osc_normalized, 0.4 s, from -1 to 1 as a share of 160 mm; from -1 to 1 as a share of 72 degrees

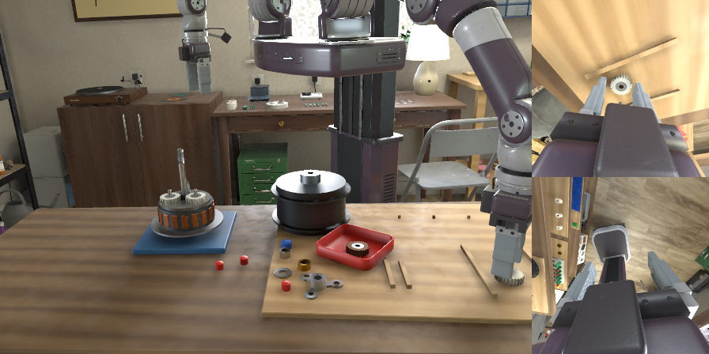R 316 -148 248, 0 0 -100, 0 -100 0, 94. L 117 694 42, 1 -1 -100, -91 -41 0, 49. Base. Camera 726 1093 412, -41 -85 -32, -89 45 -4

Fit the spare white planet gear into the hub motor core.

[0.000, 0.000, 0.000, 0.000, 0.000, 0.000, -1.00, -0.006, -0.003, -0.097, 0.000, 0.000, 0.000, -0.05, 0.000, 0.000, 0.000]
